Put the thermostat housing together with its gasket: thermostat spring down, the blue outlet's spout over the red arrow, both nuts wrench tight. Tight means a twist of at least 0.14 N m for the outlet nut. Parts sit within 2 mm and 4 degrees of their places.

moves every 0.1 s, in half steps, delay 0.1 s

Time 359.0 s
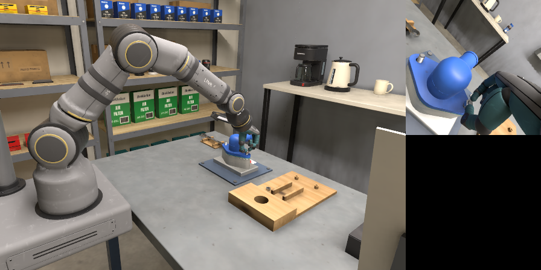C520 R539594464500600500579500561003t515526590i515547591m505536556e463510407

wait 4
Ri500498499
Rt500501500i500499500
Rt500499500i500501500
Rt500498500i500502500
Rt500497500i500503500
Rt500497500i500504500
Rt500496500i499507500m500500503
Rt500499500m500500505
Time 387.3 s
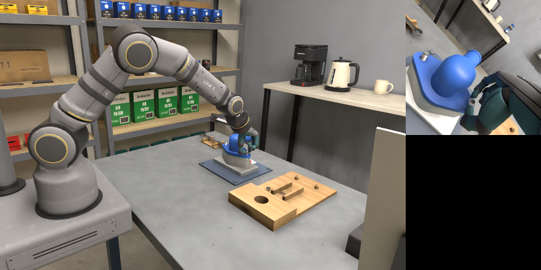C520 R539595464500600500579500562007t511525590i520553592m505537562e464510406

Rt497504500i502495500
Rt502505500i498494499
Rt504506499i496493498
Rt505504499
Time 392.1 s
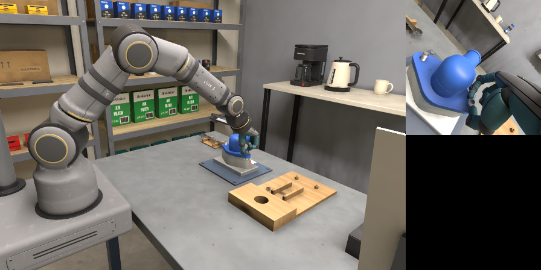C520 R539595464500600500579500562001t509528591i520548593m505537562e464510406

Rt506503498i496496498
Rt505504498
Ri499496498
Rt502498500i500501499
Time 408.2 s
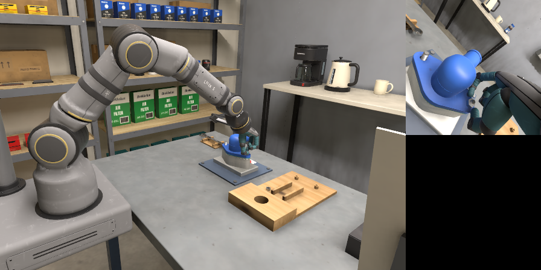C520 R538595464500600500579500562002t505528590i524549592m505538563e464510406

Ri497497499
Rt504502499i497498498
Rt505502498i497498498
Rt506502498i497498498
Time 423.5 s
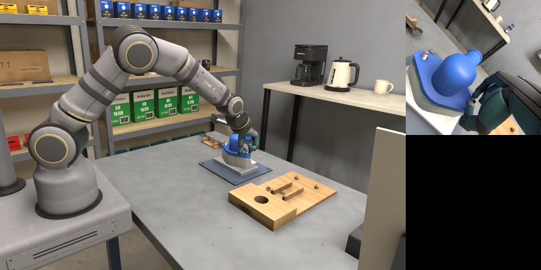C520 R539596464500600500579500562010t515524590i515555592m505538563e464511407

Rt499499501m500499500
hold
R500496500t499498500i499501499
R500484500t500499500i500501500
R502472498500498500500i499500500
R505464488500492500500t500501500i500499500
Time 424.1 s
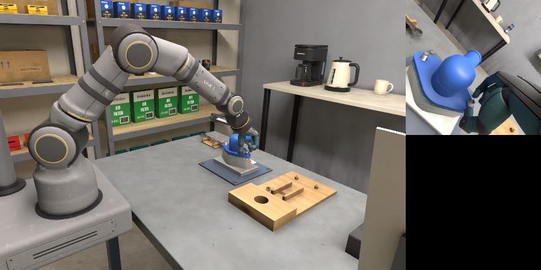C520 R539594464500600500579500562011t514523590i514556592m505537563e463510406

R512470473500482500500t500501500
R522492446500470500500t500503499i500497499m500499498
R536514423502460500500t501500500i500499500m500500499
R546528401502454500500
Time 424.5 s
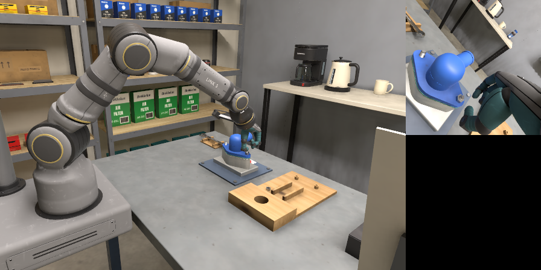C520 R541592458500600500570500572008t514524590i515554591m505537562e466512398

R548536391502452500500t500499501m500500501
R548544391502456500500
R544550399502462500500
R534550422500474500500
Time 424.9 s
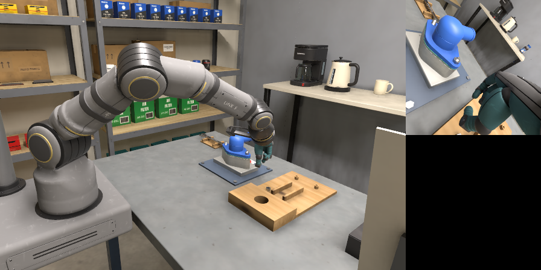C520 R548597443500600500552500585009t515523591i515555591m505536562e472520385

R522544448500484500500
R512528473
hold
hold
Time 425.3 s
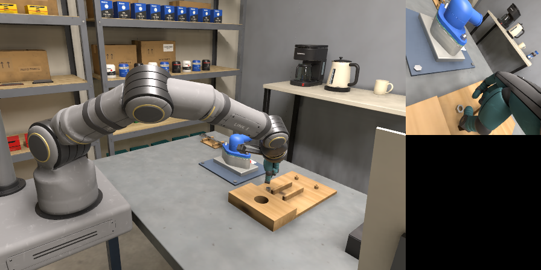C520 R551604434500600501544500590009t515523591i515555591m506536562e476530378

hold
R500502500
R500512500
R500524500500498500500
R498532502
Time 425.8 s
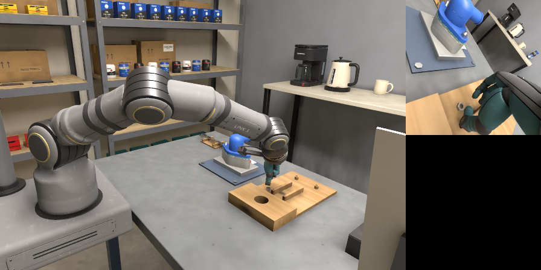C520 R551605434500600500544500590009t515523591i515555591m506536562e476530378

R498534502498498500500
R498530500
R500524500
hold
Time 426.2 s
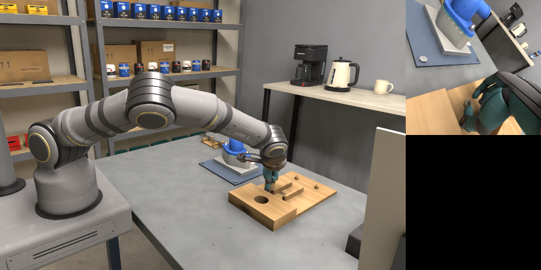C520 R551610434500600500543500590009t515523591i515555591m506536562e478533378

R500508500
hold
hold
Rt500505499i500495500
hold
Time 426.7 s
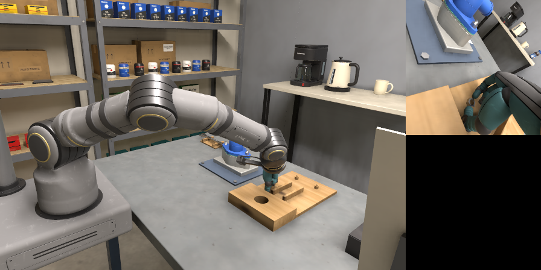C520 R551611434500600500543500590009t515523591i515555591m506536562e478533378

Rt500505500
Ri501495500
Rt500499499i500498499m500500499
Rt500500498i500497498m500500498
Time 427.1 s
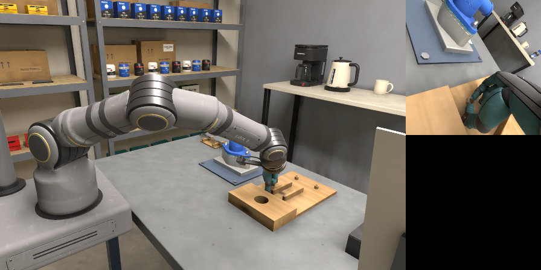C520 R551611434500600500543500590003t514528591i515550592m506536562e478533378

R500498500i500498498m500500497
R500492500t501503499i501497499m500500497
R500482500m500500497
R500474500m500500497
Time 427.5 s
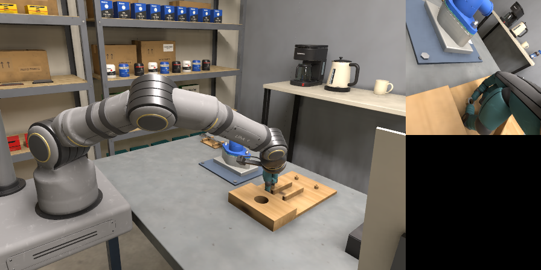C520 R551611434500600500543500590003t515527590i516549591m506537559e478533378

R500470500t500503499
R500470500m500500498
R502474500i500497499
hold
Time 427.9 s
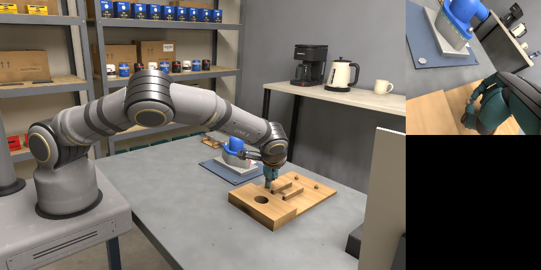C520 R551607434500600500543500590003t515527590i516549591m506537557e477531378

hold
R500496502
hold
hold
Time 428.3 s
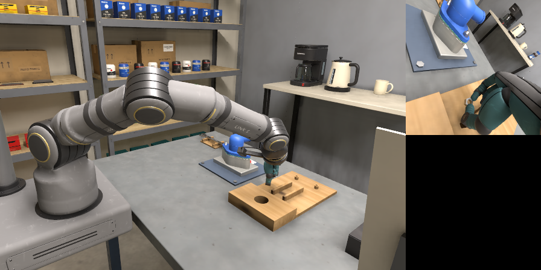C520 R551605434500600500543500590003t515527590i515548592m506537556e476530379

R500480500
R500456500
R500418500
R500390500
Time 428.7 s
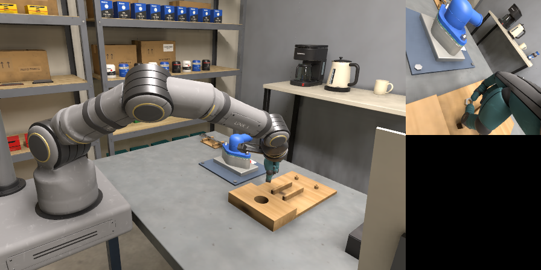C520 R551599434500600500543500590003t515527590i515548592m506537556e475527379

R498370504500502500500
R493366514500504500500
R474394546500512500500
R454430581500520500500
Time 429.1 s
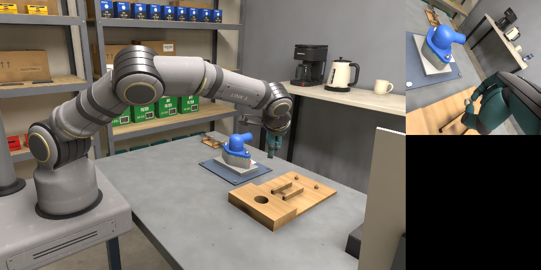C520 R550579436500600500545500589003t515527590i515548591m506537556e470519382

R437466610500528500500
R431486621500532500500e453444559
R428496627502534500500
R428500627502534500500
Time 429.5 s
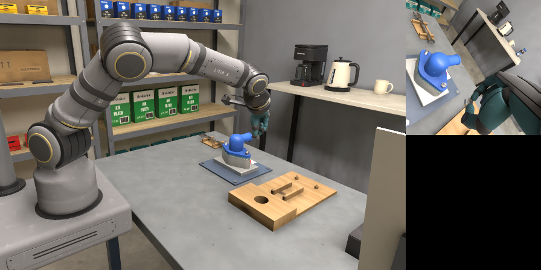C520 R540575454500600499559500581003t515527590i515548591m506537556e463509391

R428500629502534500500
R428500627500534500500
R431510621500532500500t501504499
R438526610500530498500
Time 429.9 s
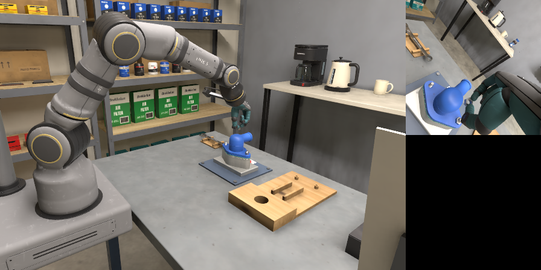C520 R530576472500600500571500570002t515527590i515548591m506537556e458505401

R456554579500522498500
R474578546
R491580519
R498568506
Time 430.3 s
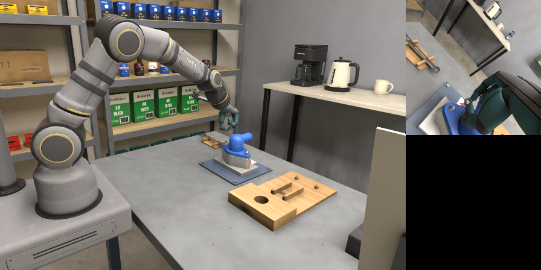C520 R524584484500600499579500561002t515527590i515548592m506537556e454505413

R500542500
hold
hold
hold
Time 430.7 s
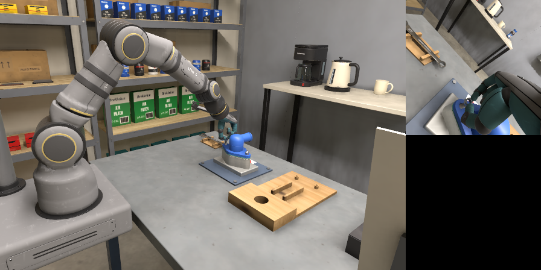C520 R523591485500600499579500561002t515527590i515548592m506537556e456508416

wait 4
R502502498502500500500
R502506498
R502508496
R502510498500502502500
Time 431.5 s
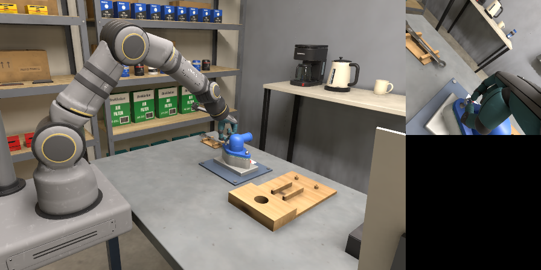C520 R524592484501600500579499561002t515527590i515548592m506537556e457508416

R500510498
R500512500
R500498500500500500500
hold
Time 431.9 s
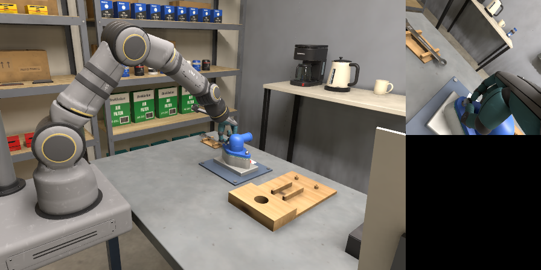C520 R524594484500600500580500560002t515528590i515548592m506537556e457508417

hold
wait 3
R502498498
R504496498
hold
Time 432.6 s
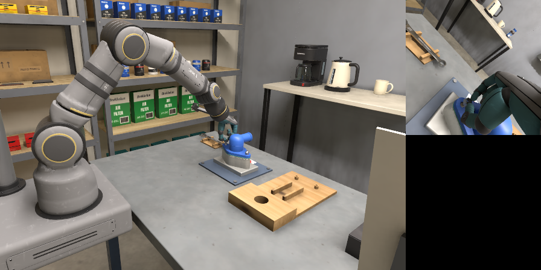C520 R524592484500600500579500561002t515528590i515548592m506537556e457508416

R504500498
R502506498500498500500
R502508498
R500510500
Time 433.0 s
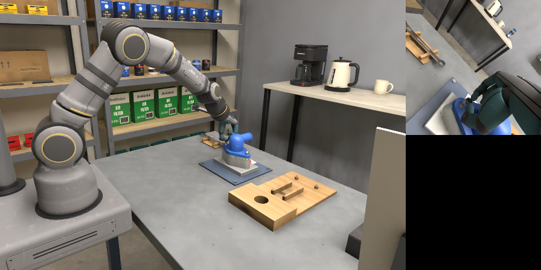C520 R524592484500600500579500561002t515528590i515548592m506537556e457508416

R500510500
R500508500
hold
hold
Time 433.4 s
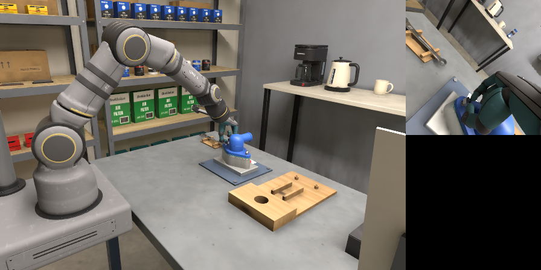C520 R524593484500600500579500561002t515528590i515548592m506537556e457508416

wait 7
R502500500t500502499i500498499
Rt500501500i500499500
Rt500499500i500501500
Rt500498500i500502500
Rt500497500i500503500
Rt500496500i499505500m500500501
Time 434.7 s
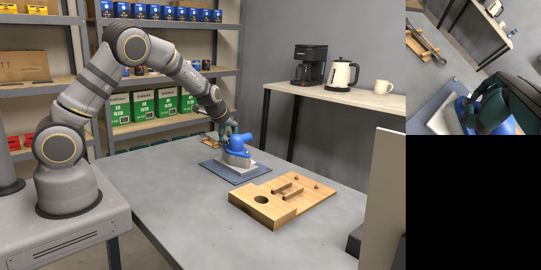C520 R524594484500600500579500561004t515526590i515549591m506537556e457508417

Rt500496500i499506500m500500503
Ri499505500m500500505
Rt500499500
Rm500500503
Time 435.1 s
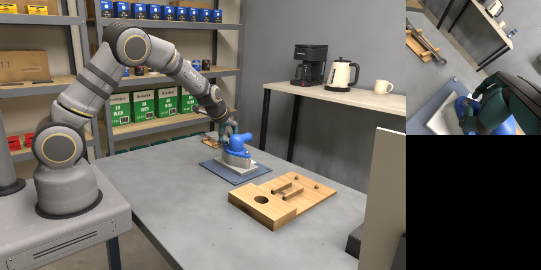C520 R524594484500600500579500561010t515523590i515555591m506536559e457508417

R500500500
R498502502m500500501
R496504504500502502500
R494506504
R494506504
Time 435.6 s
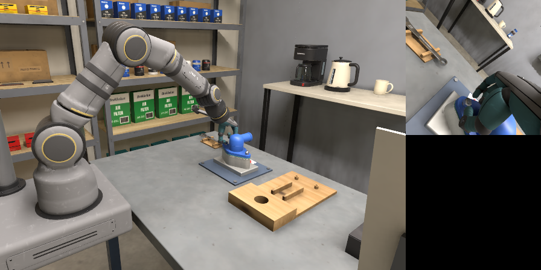C520 R524594484500600500579500561011t515523590i514556592m506536562e457509417

hold
hold
hold
hold
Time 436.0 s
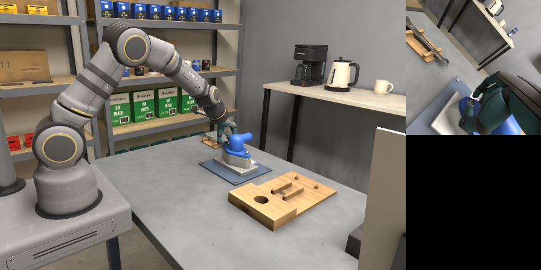C520 R523595485499600500579500561011t515523590i514556592m506536562e457509418

hold
hold
R502500498
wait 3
Rt500502500i500498500
Rt500505500i501495500
hold
Ri501495500
Rt500499500i501495500
